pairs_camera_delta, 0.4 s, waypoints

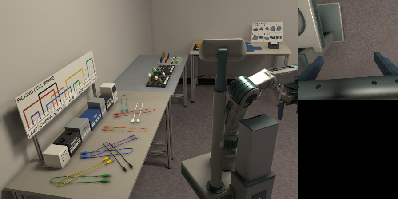R 706 75 1292, 8 90 44, 94 -22 28, 110. Base. Camera 980, -8 -90 -44

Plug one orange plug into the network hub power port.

position x=+0 y=+0 z=+1 rotation rx=-0.1 ry=+0.0 rz=+0.0 | base forward=+120 left=-5 turn_left=-5.3
